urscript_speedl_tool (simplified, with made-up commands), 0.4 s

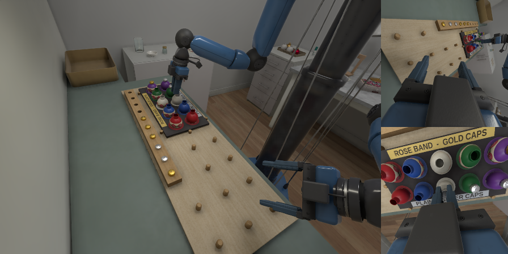R -45 415 724, -15 98 -8, -47 0 88, 14. L 202 345 209, -63 58 51, 13 -57 81, 75. Base. Camera 511, 4 66 75, 100 -7 0

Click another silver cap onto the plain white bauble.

right: speedl(in_tool([-0.006, -0.001, 0.035, 0.00, 0.00, 0.00]), a=5)
right: rq_move(217)
left: speedl(in_tool([0.000, 0.000, 0.000, 0.00, 0.00, 0.00]), a=5)
left: rq_move(52)
set_base([0.000, 0.000, 0.000])
